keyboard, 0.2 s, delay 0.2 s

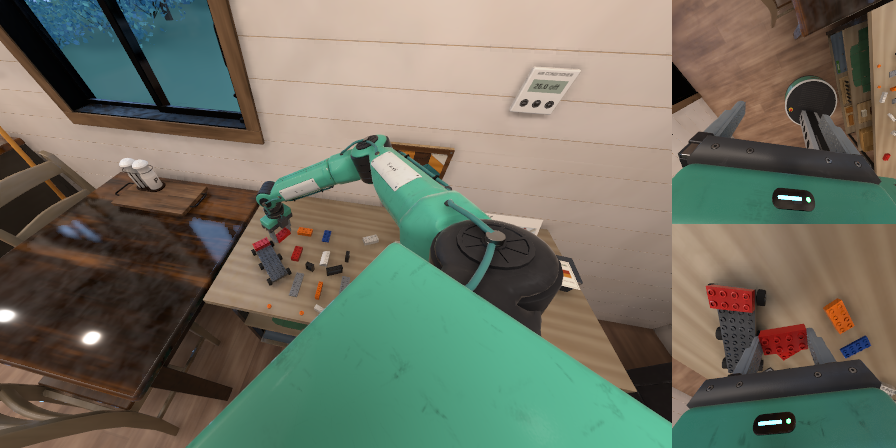R -216 706 566, 2 100 0, 62 -1 78, 63. L -501 298 -112, 0 100 0, 70 0 72, 110. Base. Head -46 49. Camera 798, 0 75 66, 100 0 0

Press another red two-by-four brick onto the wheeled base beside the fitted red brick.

R> a21 f8 s12 e4 x13 L> a1 s1
